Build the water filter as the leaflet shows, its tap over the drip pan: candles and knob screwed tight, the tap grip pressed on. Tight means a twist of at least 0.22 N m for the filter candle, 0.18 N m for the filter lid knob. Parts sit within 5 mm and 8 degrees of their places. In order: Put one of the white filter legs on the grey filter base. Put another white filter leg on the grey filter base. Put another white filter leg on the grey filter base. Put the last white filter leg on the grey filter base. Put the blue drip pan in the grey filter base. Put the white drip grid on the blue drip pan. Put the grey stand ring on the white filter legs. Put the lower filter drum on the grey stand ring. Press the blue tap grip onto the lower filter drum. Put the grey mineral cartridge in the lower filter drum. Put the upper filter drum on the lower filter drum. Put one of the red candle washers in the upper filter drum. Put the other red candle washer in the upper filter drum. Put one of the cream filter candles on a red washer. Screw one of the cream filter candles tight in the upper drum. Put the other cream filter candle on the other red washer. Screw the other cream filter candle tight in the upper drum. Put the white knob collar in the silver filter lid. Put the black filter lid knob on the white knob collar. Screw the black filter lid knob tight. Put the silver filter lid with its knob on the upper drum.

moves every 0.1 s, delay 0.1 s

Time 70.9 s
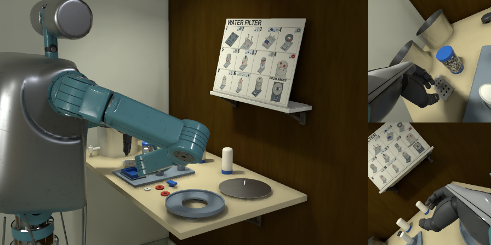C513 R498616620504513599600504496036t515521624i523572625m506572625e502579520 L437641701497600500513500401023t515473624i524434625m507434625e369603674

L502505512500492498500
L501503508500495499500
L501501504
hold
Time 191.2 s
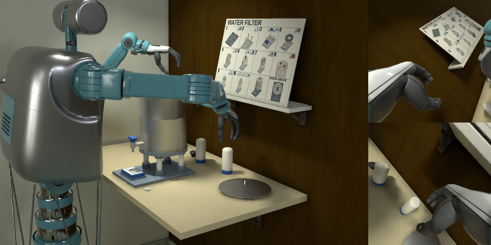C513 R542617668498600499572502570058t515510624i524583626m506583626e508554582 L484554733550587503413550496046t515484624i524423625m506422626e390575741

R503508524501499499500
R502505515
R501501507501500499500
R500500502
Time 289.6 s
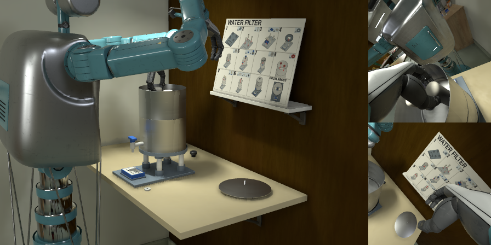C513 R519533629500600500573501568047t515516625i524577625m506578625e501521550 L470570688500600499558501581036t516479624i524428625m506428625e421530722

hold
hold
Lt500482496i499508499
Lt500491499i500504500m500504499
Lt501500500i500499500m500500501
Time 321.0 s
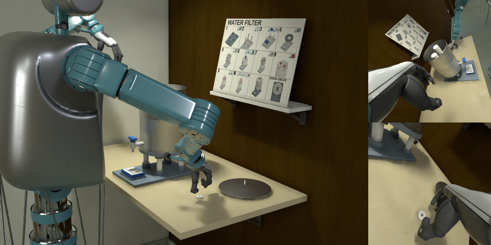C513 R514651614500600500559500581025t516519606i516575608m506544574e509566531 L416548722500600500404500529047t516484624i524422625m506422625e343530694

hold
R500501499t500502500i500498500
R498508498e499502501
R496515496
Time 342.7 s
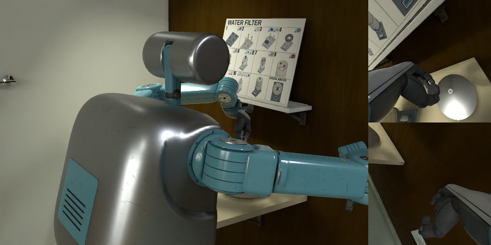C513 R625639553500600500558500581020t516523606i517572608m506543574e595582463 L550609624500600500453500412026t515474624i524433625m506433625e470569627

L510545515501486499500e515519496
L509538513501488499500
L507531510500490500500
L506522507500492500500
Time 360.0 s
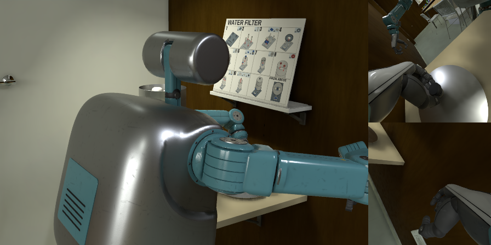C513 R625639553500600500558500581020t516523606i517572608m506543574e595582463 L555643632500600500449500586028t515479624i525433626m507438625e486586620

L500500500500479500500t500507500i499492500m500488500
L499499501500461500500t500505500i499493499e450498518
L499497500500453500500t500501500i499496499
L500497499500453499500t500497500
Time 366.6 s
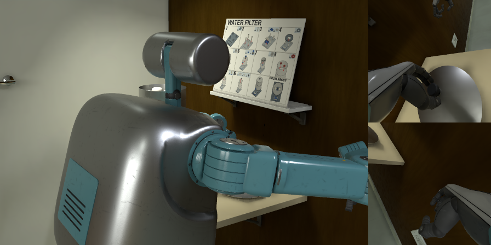C513 R625639553500600500558500581020t516523606i517572608m506543574e595582463 L554643632499600500400499502041t515481624i524426625m506425625e460582627

L500500500500461499500
L501500501500458500500
L501500501500453500500
L501500501500449499500e528506496
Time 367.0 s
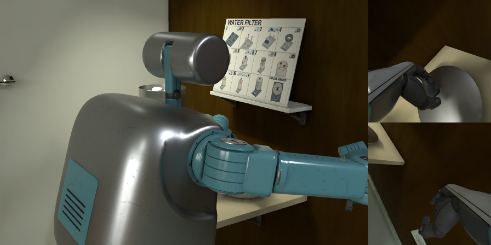C513 R625639553500600500558500581020t516523606i517572608m506543574e595582463 L554643632499600500416499446041t515481624i524426625m506425625e460582627

L501500501501447499500
L501499500501447500500
L500500500500447501500
L499501500500447501500e547507482
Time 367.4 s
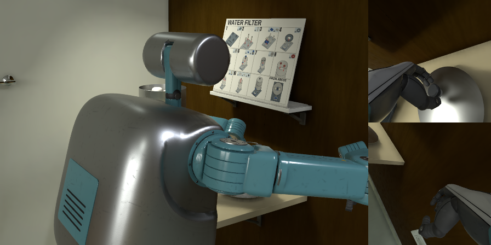C513 R625639553500600500558500581020t516523606i517572608m506543574e595582463 L554642632501600500477500403041t515481624i524426625m506425625e474586625

L500501499500446501500
L500499499500453501500
L499501498500473502500
L499501499500491501500
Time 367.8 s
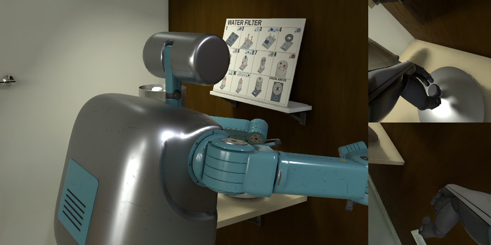C513 R626639553500600500558500581020t516523606i517572608m506543574e595582463 L554642632501600500545500411041t515481624i524426625m506425625e492589617

hold
hold
L500500500t500496500i500502500m500504500
Lt500495500i500504500m500505500
Lt500495500
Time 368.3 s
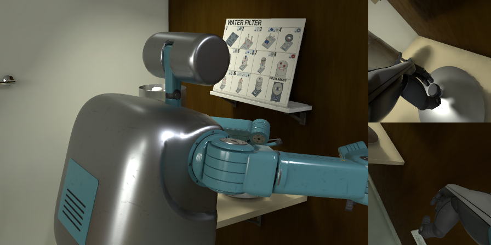C513 R625639553500600500558500581020t516523606i517572608m506543574e595582463 L554643632500600500548500412040t515481624i524426625m506425625e494589615

Lt500496500i500503500m500505500
Lt500501500i500503500m500505500
Li500503501m500505500
Li500503501m500505500
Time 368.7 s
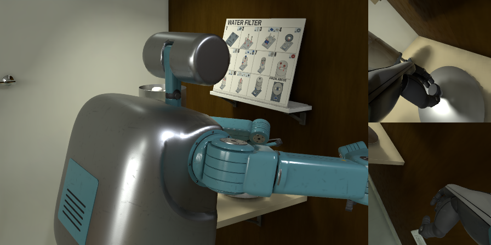C513 R625639553500600500558500581020t516523606i517572608m506543574e595582463 L554642632500600500548500412030t515477624i524430625m506432625e494589615

L500501500500503500500i500504500m501500500
L501502500500521500500i500506500
L501504500500541500500t500499500i500502500m500501500e469493518
L499504500500551500500t500490499i500504499m500506499e459490521
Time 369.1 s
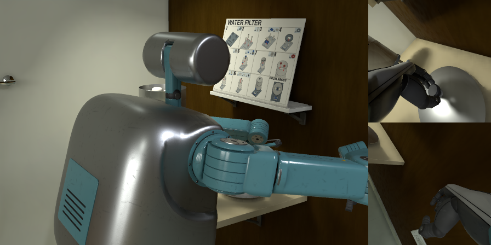C513 R626639553500600500558500581020t516523606i517572608m506543574e595582463 L554643632500600500537500407030t515479624i524434626m507433626e491589617

L499502499500553500500t501482496i499508497m499509497e456491519
L500500499499553500500t501478494i498511496m499510496
L500500500499552500500
L499500500499552500500t501479494i498512497m500511496
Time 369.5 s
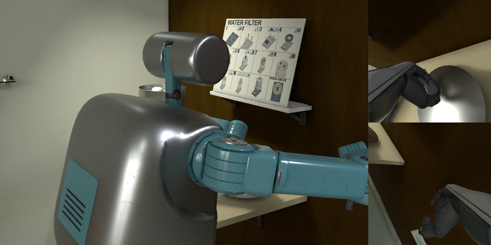C513 R625639553500600500558500581020t516523606i517572608m506543574e595582463 L554644632500600500462500407026t516476624i524434625m506436625e473585625

L499500500499552500500e468489506
L499500500499547500500t500479494
L500500501499542499500e489489502
L500500501499539499500
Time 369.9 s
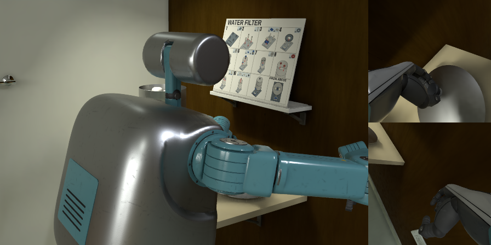C513 R625639553500600500558500581020t516523606i517572608m506543574e595582463 L554644632499600500410499457026t516476624i524434626m506436625e460582627

L500500502500537500500
L500500502500536500500
L501500502500537500500
L501500500500541500500e523517495
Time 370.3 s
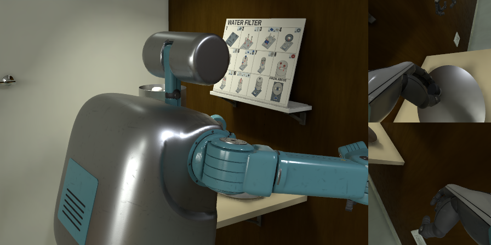C513 R625639553500600500558500581020t516523606i517572608m506543574e595582463 L554644632499600500401499511026t516476624i524434626m506436625e461581627

L501500500500544500500
L500500500499548500500
L500500500500548500500
L500500499500531500500
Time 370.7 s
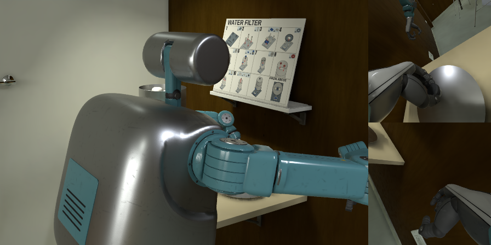C513 R625639553500600500558500581020t516523606i517572608m506543574e595582463 L554644632500600500427500568026t516476624i524434626m506436625e474587624

L501500499501512501500
Lt500482495i499510497m500509497
L500500501t500485496i499509497m500507497
hold
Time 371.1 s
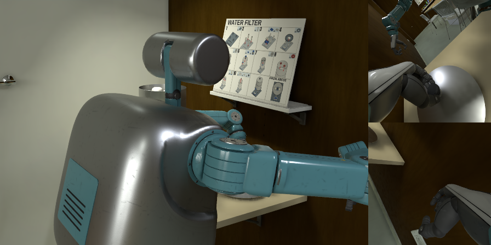C513 R625639553500600500558500581020t516523606i517572608m506543574e595582463 L554644632500600500449500586026t516476624i524434626m506436625e484587621

L500500501500500500500
Lt500490498i499505499m500504499
Lt500498500i500501500m500501500
Lt500501500i500499500m500499500
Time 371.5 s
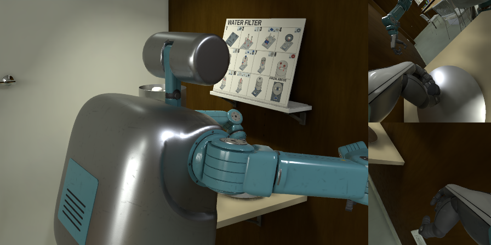C513 R625639553500600500558500581020t516523606i517572608m506543574e595582463 L554644632500600500449500586028t515478625i524434626m507435626e484587621

Lt500501500i500498500m500498500
Lt500501500i500498500m500498500
Lt500502500i500497500m500497500
L500499500500492500500t500506500i500492500m500491500
L500499500500473500500t500505500i500493500
L499498500500457500500t500503500
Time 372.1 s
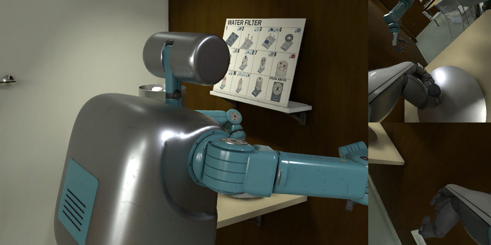C513 R626639553500600500558500581020t516523606i517572608m506543574e595582463 L554643632500600500441499581039t515482625i524428626m507429626e483587621

L499498500500452500500t500499500e449492512
L500498499500453499500t500498500
L500498499500457499500t500498500
L500499499500460499500
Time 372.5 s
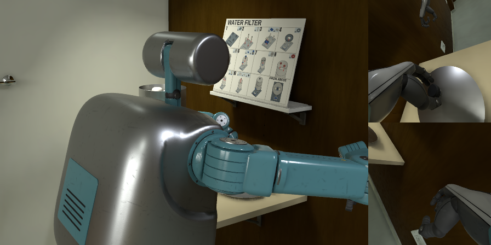C513 R625639553500600500558500581020t516523606i517572608m506543574e595582463 L554643632499600501403499525042t515482625i524425626m507425626e464584626

L500500499500461499500t500499500
L500500499500461499500
L500500501500460499500
L501500501500456499500
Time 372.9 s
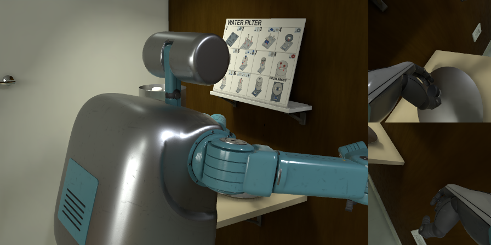C513 R625639553500600500558500581020t516523606i517572608m506543574e595582463 L554643632499600500405499469042t515482625i524425626m507425626e459582627

L501500500500451500500
L501499500500449500500
L500500500500448500500
L500500501501448500500e543508488
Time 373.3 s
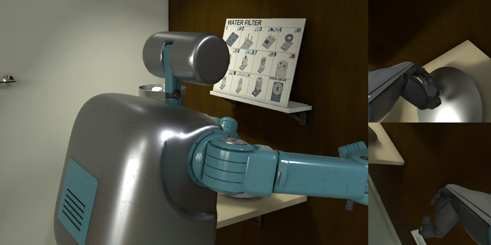C513 R625639553500600500558500581020t516523606i517572608m506543574e595582463 L554643632500600499448500414041t515481625i524425626m507425626e467586626

L500500500501448501500
L500500500500448501500
L500501499500450501500
L500501499500465501500
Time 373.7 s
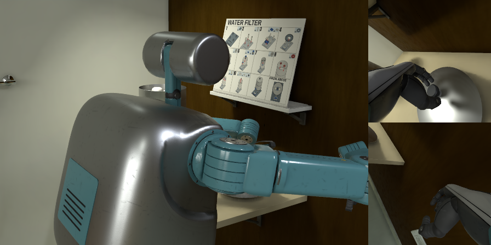C513 R625639553500600500558500581020t516523606i517572608m506543574e595582463 L554642632501600500521500402041t515481625i524425626m507425626e485590620

L500500498500485501500
L499500499
hold
Lt500498500i500503500m500502500
L499500501t500495500i500506500m500506500
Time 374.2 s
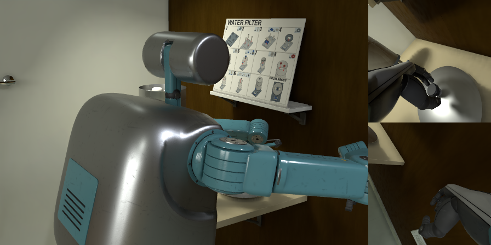C513 R625639553500600500558500581020t516523606i517572608m506543574e595582463 L554642632500600500542500409041t515481625i524425626m507425626e492592615

L498500501e498496502
Lt500495500i500506500m500506500
L499500500t500495500i500506500m500506500
Li500507500m500501500
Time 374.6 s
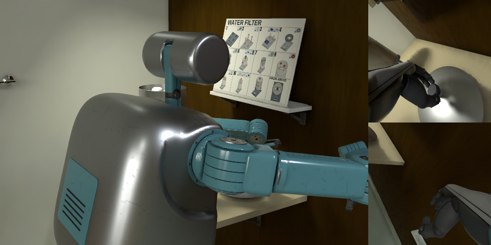C513 R625639553500600500558500581020t516523606i517572608m506543574e595582463 L553642632500600500542500409031t516477625i524431626m507430626e492591616

Lt500494499i499504499m500503499
Lt501486496i498506498m499506497
L500501500500501500500t501483495i498507497m499508496
L500502500500517500500t501486496m499507497
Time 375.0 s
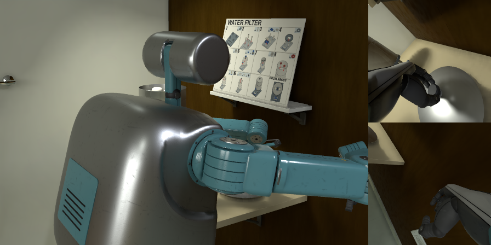C513 R625639553500600500558500581020t516523606i517572608m506543574e595582463 L553643632500600500542500409027t516475624i524433626m506432625e491591616

L500504500500538500500t501485496i499509498m500508498
L499504500500550500500t501484496
L499504500500553500500t501481496i499510498m500509498e456491519
L500504500499553501500t501479494i498511497m500510497e456489516
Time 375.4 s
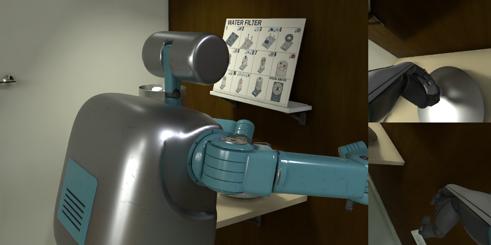C513 R625639553500600500558500581020t516523606i517572608m506543574e595582463 L553643632500600501488501401026t516475624i524433626m506433625e481590621

L499504500499553501500t501478494e458490511
L499504500499553500500e462491508
L499504500499552500500e469491505
L499504500499548500500e480491503
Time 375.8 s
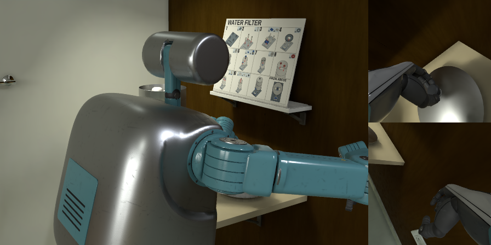C513 R625639553500600500558500581020t516523606i517572608m506543574e595582463 L553643632500600500422500438026t516475624i524434625m506433625e464585626

L499504500499543500500e490491502
L499504500499540500500
L499504501500538500500
L499504501500537501500
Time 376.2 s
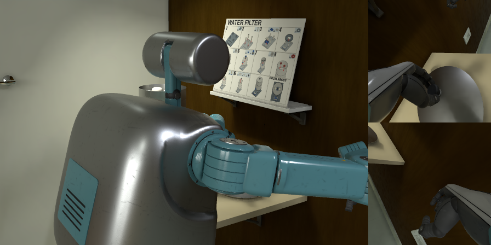C513 R625639553500600500558500581020t516523606i517572608m506543574e595582463 L553643632500600500400500496026t515475624i524434625m506433625e459581627

L499504501500539501500
L500504501499544500500
L500504501499547500500
L500504501499549501500
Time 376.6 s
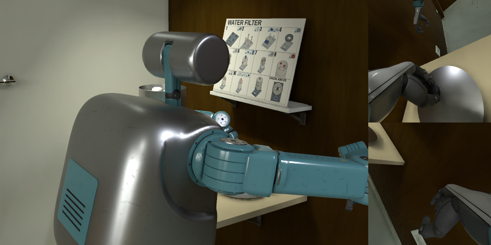C513 R625639553500600500558500581020t516523606i517572608m506543574e595582463 L553643632500600500415500553026t516475624i524433626m506433625e466585626

L500504500500547501500
L500504500500530501500
L500503500500511501500
hold
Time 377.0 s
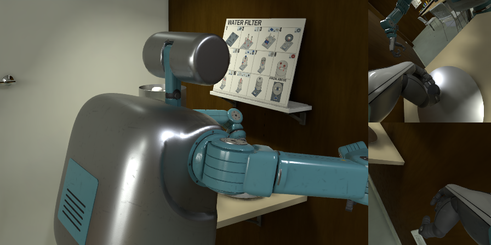C513 R625639553500600500558500581020t516523606i517572608m506543574e595582463 L553643632500600500454500589026t516475624i524433625m506433625e485586621

hold
Lt500489498i499506499m500505499
Lt500499500i500501500m500501500
Lt500501500i500499500m500499500
Lt500501500i500498500m500498500
Lt500502500i500498500m500498500
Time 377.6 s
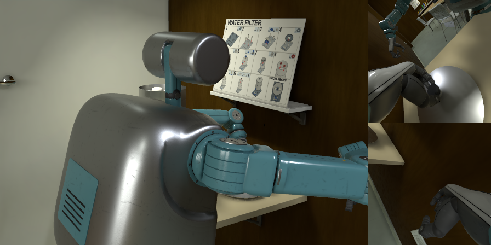C513 R625639553500600500558500581020t516523606i517572608m506543574e595582463 L553643632500600500454500589029t516477625i524432626m506432626e486586620

L500502500500497500500t500502500i500497500m500497500
L500500500500480500500t500506500i500494500m500493500
L500498500500461500500t499504500m500494500e451498517
L499497500500452499500m500497500
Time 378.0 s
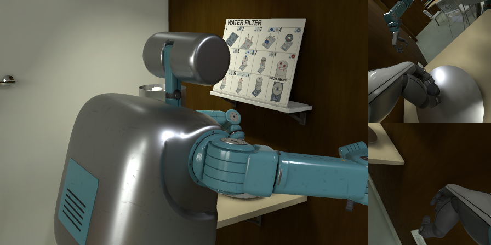C513 R626639553500600500558500581020t516523606i517572608m506543574e595582463 L553644632499600501438499578038t516480625i524427626m506427626e481587622

L499497499500451499500
L500498499499455499500
L501498499499459499500
L500500499500462499500
